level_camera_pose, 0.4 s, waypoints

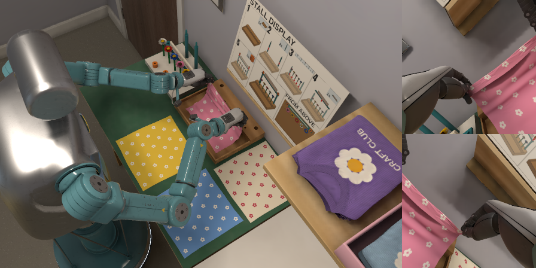R 166 1254 791, 42 87 26, 74 -49 46, 0, tips 13 44 124, 22 48 125, 4 43 123. L 36 1268 976, 42 87 25, -74 49 -46, 0, tips 19 -73 111, 21 -77 126, 5 -41 119. Base. Camera 1399, 1 86 51, 100 -2 0
R541814448542587526574451546000t500500500i500500500m500500500 L509817494542587525426549454000t500500500i500500500m500500500 B500500500

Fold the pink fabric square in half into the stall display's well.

R544818450537590523576456547000t507535480i496476486m501492495 L512821496538590523424544453000t501493494i500506499m500501500 B500501500
